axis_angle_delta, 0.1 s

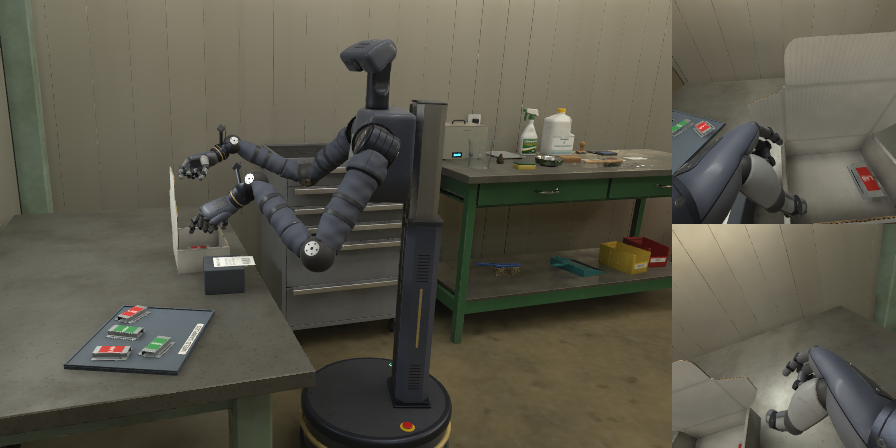R 676 -254 225, 13 81 -57, 99 -15 0, 36, tips 15 12 125, 15 82 125, 6 44 75, -10 40 66, -21 39 60. L 556 100 139, 28 -47 -84, -86 -51 0, 58, tips 15 3 124, 15 -97 125, 6 -43 74, -10 -40 66, -21 -40 59. Base. Camera 248 1751 632, -5 -96 -27, -100 4 3

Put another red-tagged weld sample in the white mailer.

right position: 0.0 0.0 0.0; rotation: -0.82 0.36 -0.44 0.1; gripper: 3.6; thumb: 0.0 -0.1 0.0; index: 0.0 0.0 0.0; middle: 0.0 0.0 0.0; ring: 0.0 0.0 0.0; little: 0.0 0.0 -0.1
left position: -0.9 5.8 0.1; rotation: 0.00 0.00 1.00 5.5; gripper: 5.8; thumb: 0.0 0.0 0.0; index: 0.0 0.0 0.0; middle: 0.0 0.0 0.0; ring: 0.0 0.0 0.0; little: 0.0 0.0 0.0
base: 0.0 0.0 0.0
